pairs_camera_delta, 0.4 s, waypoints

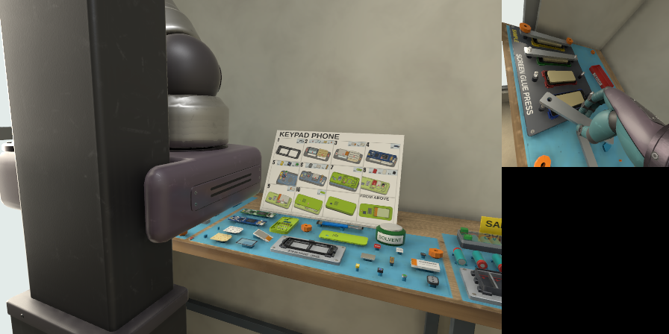R -334 63 1000, -1 99 17, -27 -17 95, 19, tips 14 29 125, 24 62 125, 6 63 125, -10 43 56, -22 42 51. Base. Camera 1130, 2 -99 -17

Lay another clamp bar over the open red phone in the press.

position x=-68 y=-10 z=+48 rotation rx=+0.4 ry=-29.6 rz=-4.9 grip=-14 thumb thumb_x=+2 thumb_y=+21 thumb_z=-7 index index_x=-2 index_y=-11 index_z=-4 middle middle_x=+0 middle_y=-10 middle_z=-4 ring ring_x=+0 ring_y=-1 ring_z=+0 little little_x=+0 little_y=+0 little_z=+0 | base forward=+0 left=+0 turn_left=+0.0
